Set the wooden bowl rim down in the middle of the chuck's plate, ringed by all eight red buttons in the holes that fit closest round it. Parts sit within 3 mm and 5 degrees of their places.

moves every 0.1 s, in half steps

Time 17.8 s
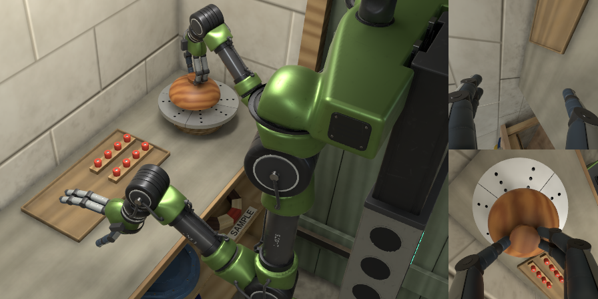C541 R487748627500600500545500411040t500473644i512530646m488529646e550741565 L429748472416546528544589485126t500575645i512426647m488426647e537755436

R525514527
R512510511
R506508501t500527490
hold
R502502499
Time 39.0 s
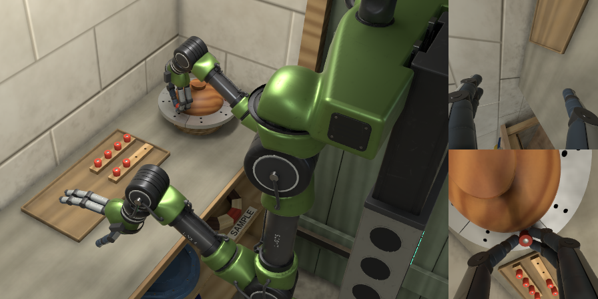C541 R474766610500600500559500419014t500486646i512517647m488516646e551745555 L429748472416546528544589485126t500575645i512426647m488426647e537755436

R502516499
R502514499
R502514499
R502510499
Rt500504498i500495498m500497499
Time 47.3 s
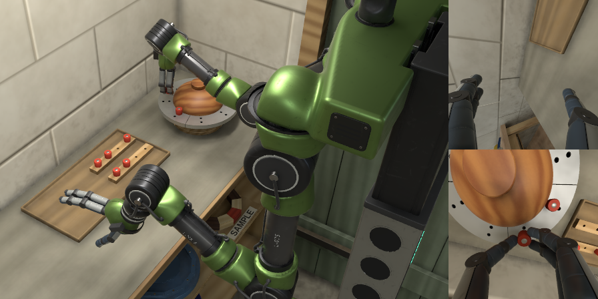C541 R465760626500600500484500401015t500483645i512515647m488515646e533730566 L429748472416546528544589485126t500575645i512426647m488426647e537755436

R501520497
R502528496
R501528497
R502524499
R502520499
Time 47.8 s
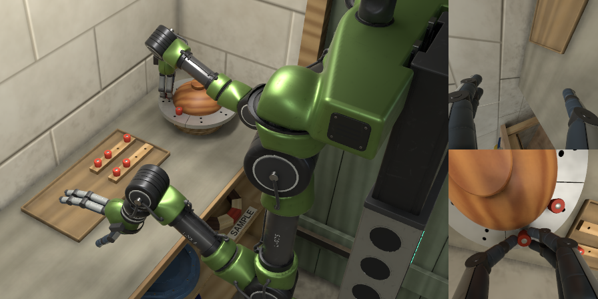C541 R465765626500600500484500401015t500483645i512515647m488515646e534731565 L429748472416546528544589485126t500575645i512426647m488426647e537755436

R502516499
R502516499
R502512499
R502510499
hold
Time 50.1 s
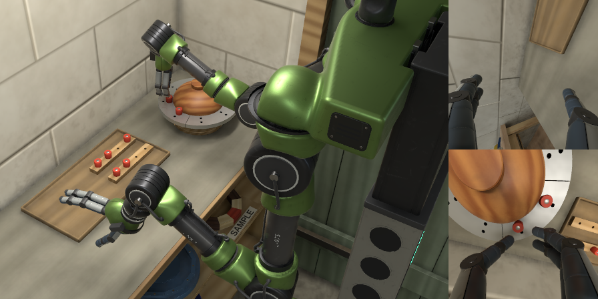C541 R461759622499600500485500401029t500476646i512523647m488522646e532729565 L429748472416546528544589485126t500575645i512426647m488426647e537755436

R423514411499496498500
R416536400499496498500
R412540397500494500500
R412542397
R419544405501496502500
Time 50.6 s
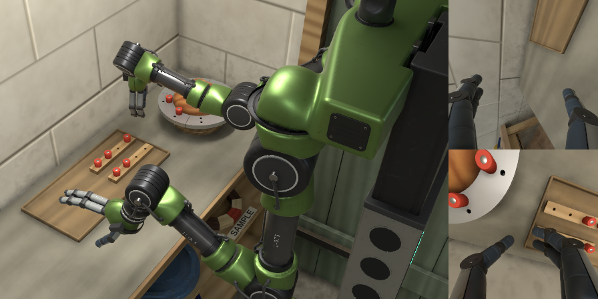C541 R443766601500600500488500401029t500476646i512523647m488522646e523724556 L429748471416546528544589485126t500575645i512426647m488426647e537755436

R432550418500496500500
R452550441
R474544467
R491532487
R499518498
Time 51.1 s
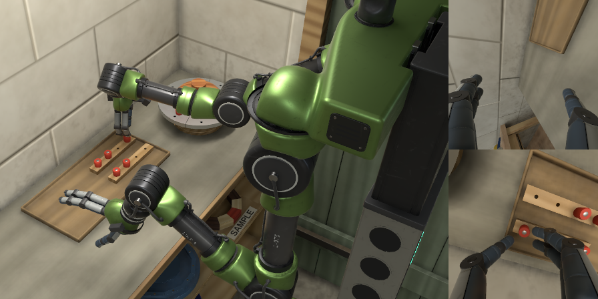C541 R435776592501600500489500401029t500476646i512523647m488522646e516719552 L429748471416546528544589485126t500575645i512426647m488426647e537755436

R502508499
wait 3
R503498501
hold
R503500501
R503506501
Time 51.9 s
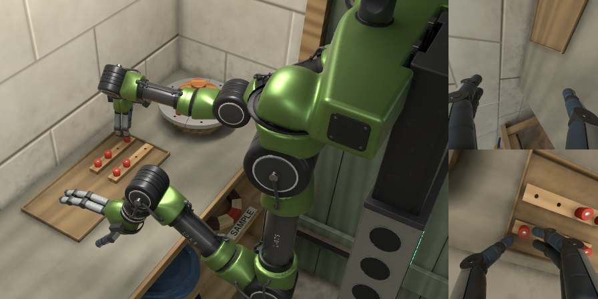C541 R435777592501600500489500401029t500476646i512523647m488522646e516719552 L429748471416546528544589485126t500575645i512426647m488426647e537755436

R503514501
R503524501
R502528499
R502526499
R502518499
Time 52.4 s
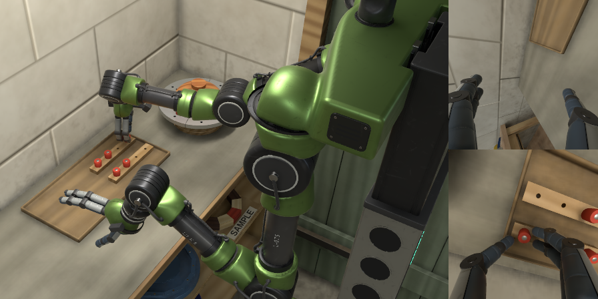C541 R435781592501600500489500401029t500476646i512523647m488522646e516718552 L429748471416546528544589485126t500575645i512426647m488426647e537755436

hold
hold
hold
Rt500505500i500494499m500496500
Rt500510500m500490500
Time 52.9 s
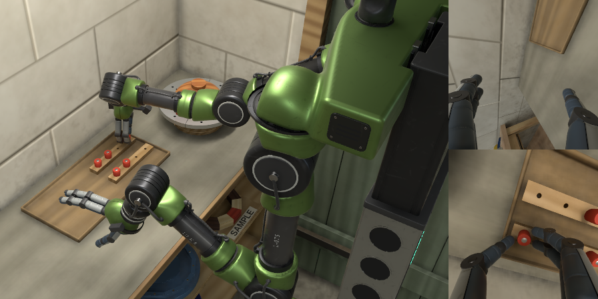C541 R435783592501600500489500401025t500479646i512520647m488520646e516718552 L429748471416546528544589485126t500575645i512426647m488426647e537755436

Rt500505500i500494500m500494500
Rt500506500i500495500m500495500
Rt500501500i500495500m500499500
Rt500503499i500499499m500498499
Rt500506497i500497498m500496498
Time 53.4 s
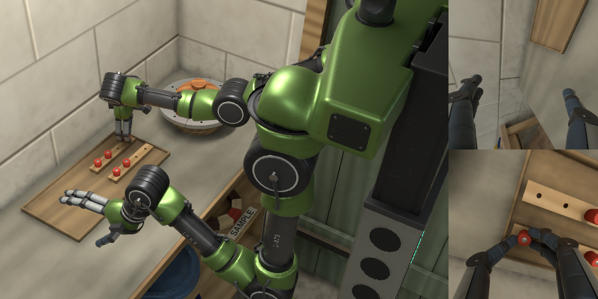C541 R435783592501600500489500401016t500483646i512517647m488515647e516718552 L429748471416546528544589485126t500575645i512426647m488426647e537755436

Rt500508497i500496498m500495498
R503496501i500495498
R503484501t500506498
R504466499t500504499
R512442504i500496499m500496499
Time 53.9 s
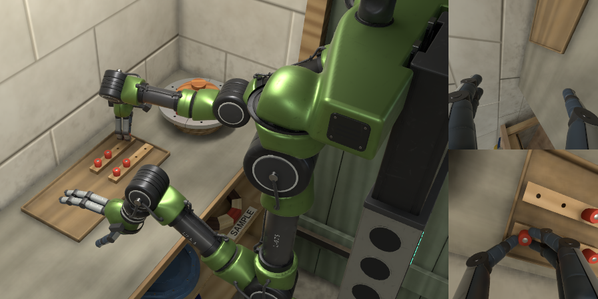C541 R435780592500600500489500401014t500484645i512517646m488515646e516719552 L429748471416546528544589485126t500575645i512426647m488426647e537755436

R526424507500502500500
R557418518500506500500
R586420525500510500500t500505498
R609426532500512500500i500495499m500495499
R618430535500514500500t500506498
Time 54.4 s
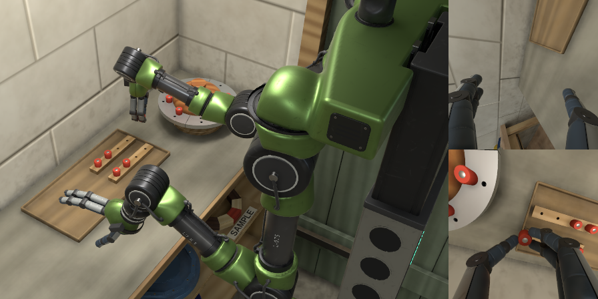C541 R449763596499600500484500401014t500485645i512517647m488515647e525728552 L429748471416546528544589485126t500575645i512426647m488426647e537755436

R625442538499514498500i500494498m500495498
R628452539499514498500
R632462538499514498500
R633470540499514498500
R636476541501516497500
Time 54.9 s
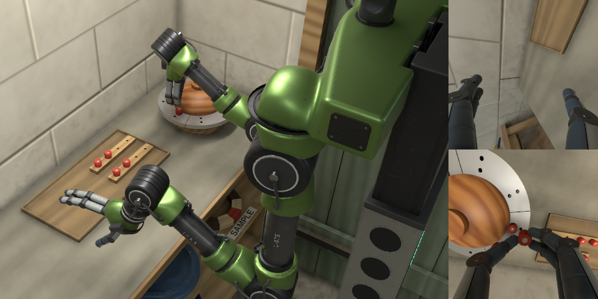C541 R476754604499600500474500403014t500484645i512516646m488515646e539738555 L429748471416546528544589485126t500575645i512426647m488426647e537755436

R636480541501516497500
R636488541501516497500
R632500541499514498500
R613518534499512498500
R587532527499510498500
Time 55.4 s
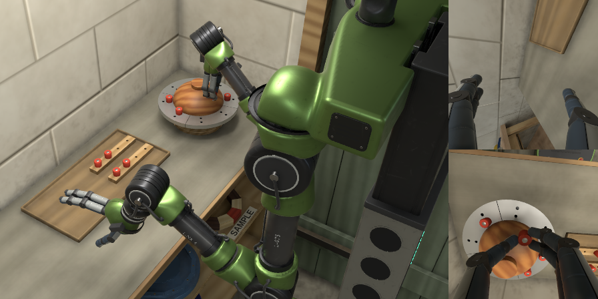C541 R503754612499600500464499407014t500484645i512516646m488515646e554746555 L429748472416546528544589485126t500575645i512426647m488426647e537755436

R553536516502506499500
R527530509
R511522502
R504512499
R502508499
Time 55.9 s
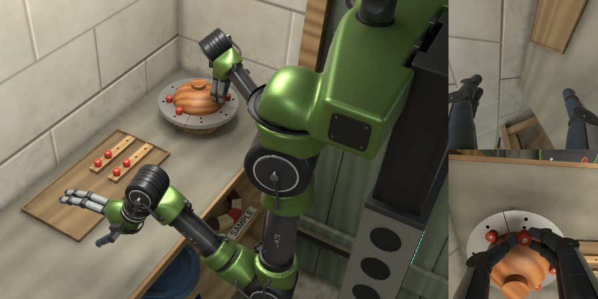C541 R508760614500600500462500407014t500484645i512516646m488515646e560748553 L429748472416546528544589485126t500575645i512426647m488426647e537755436

hold
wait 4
R501498497
hold
hold
hold
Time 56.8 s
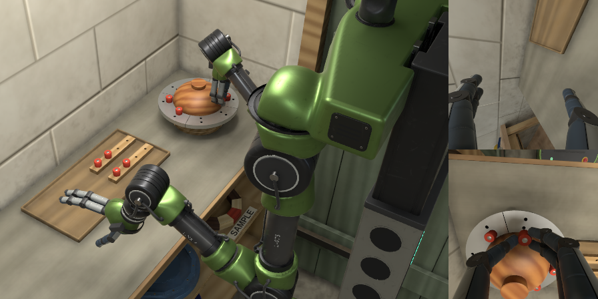C541 R507760614500600500462500407014t500484645i512516646m488515646e560748553 L429748472416546528544589485126t500575645i512426647m488426647e537755436

R502508499
R502518499
R502526499
R502528499
R502524499
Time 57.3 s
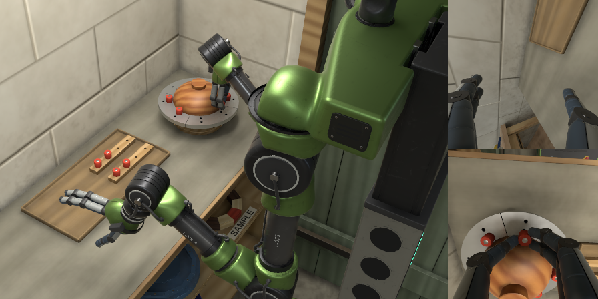C541 R507764614500600500462500407014t500484645i512516646m488515646e562749552 L429748472416546528544589485126t500575645i512426647m488426647e537755436

R502520499
R502516499
R502514499
R502512499
R502510499
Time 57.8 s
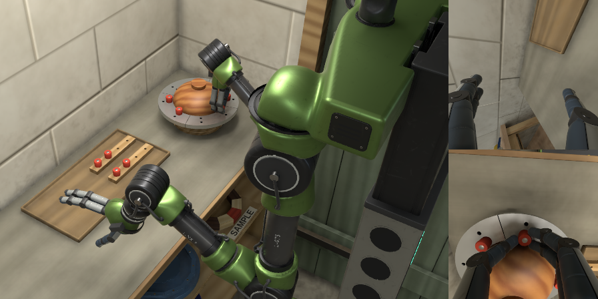C541 R507768614500600500462500407014t500484645i512516646m488515646e563750551 L429748472416546528544589485126t500575645i512426647m488426647e537755436

hold
hold
hold
Rt500504498i500496498m500497499
Rt500501500i500499500m500499500
Rt500499500i500501500m500501500
